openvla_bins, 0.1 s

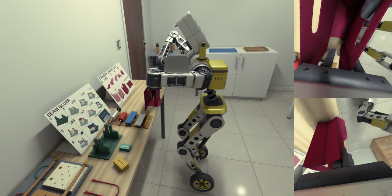R 95 -92 1353, -7 100 -1, 97 7 -25, 1. L 62 -14 1279, 7 88 48, 99 1 -16, 46. Base. Camera 707, -7 -88 -48

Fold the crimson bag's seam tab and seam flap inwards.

128 128 128 128 128 128 1 129 128 128 127 117 122 102 128 128 128
